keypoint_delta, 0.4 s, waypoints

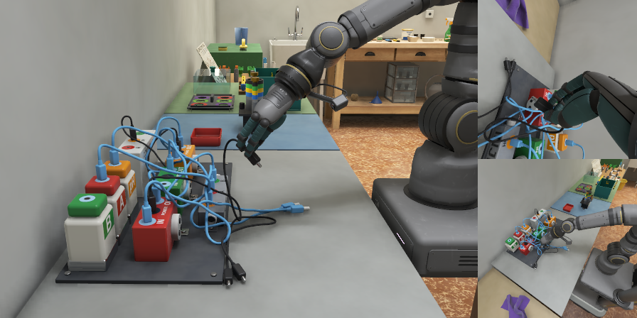R 19 236 727, -43 87 22, -54 -5 -84, 7, tips 13 28 104, 18 49 106, 3 46 105. Base. Camera 415, 0 33 94, 100 0 0

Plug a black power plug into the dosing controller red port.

R418485557463458540466458555t501515495i499489496m500494497 B500500500
